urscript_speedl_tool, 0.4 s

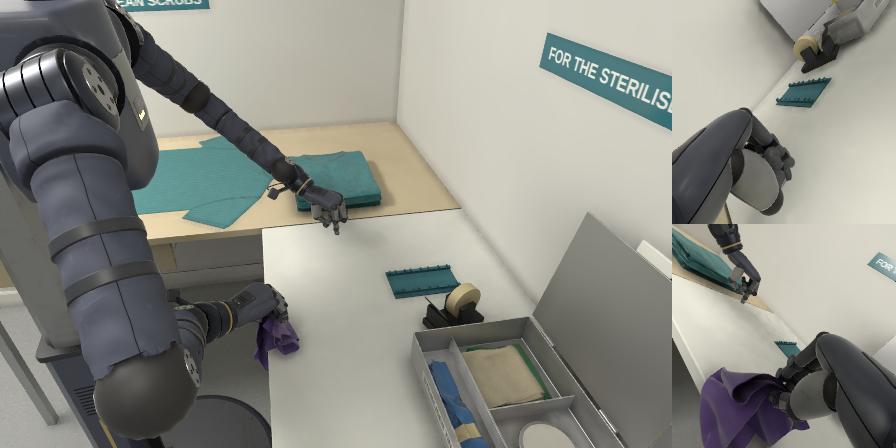R -141 672 669, 34 87 37, 59 -50 64, 1, tips 16 34 125, 22 51 126, 4 50 126, -13 47 122, -28 49 109. L -8 704 1014, 31 94 -15, -85 34 40, 0, tips 21 -45 81, 17 -48 125, 6 -44 74, -10 -40 67, -22 -39 60. Base. Camera 1611, -1 56 83, 100 1 0

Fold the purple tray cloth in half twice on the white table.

speedl(in_tool([0.017, -0.023, 0.003, -0.03, -0.08, 0.12]), a=5) # right
rq_move(255) # right
set_thumb([0.000, 0.000, 0.000]) # right
set_index([0.000, 0.000, 0.000]) # right
set_middle([0.000, 0.000, 0.000]) # right
set_ring([0.000, 0.000, 0.000]) # right
set_little([0.000, 0.000, 0.000]) # right
speedl(in_tool([0.000, 0.000, 0.000, 0.00, 0.00, 0.00]), a=5) # left
rq_move(255) # left
set_thumb([0.000, 0.000, 0.000]) # left
set_index([0.000, 0.000, 0.000]) # left
set_middle([0.000, 0.000, 0.000]) # left
set_ring([0.000, 0.000, 0.000]) # left
set_little([0.000, 0.000, 0.000]) # left
set_base([0.000, 0.000, 0.000])
